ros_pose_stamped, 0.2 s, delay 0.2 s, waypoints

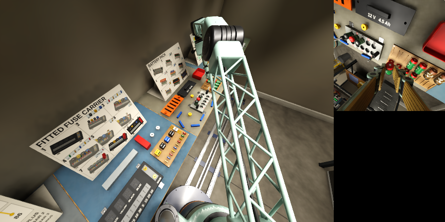R 867 414 975, -20 -56 -81, 92 18 -35, 25. Base. Camera 41 252 1513, 50 34 -80, 57 -82 0
pose: {position: {x: 0.8668, y: 0.4140, z: 0.9747}, orientation: {x: 0.567, y: 0.763, z: -0.296, w: 0.092}}
gripper: {position: 0.0247}
base: {forward: 0.0000, left: 0.0000, turn_left: 0.000}

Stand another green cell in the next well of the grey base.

pose: {position: {x: 0.8357, y: 0.4047, z: 0.9943}, orientation: {x: 0.483, y: 0.827, z: -0.281, w: -0.067}}
gripper: {position: 0.0168}
base: {forward: -0.0006, left: 0.0000, turn_left: 0.000}
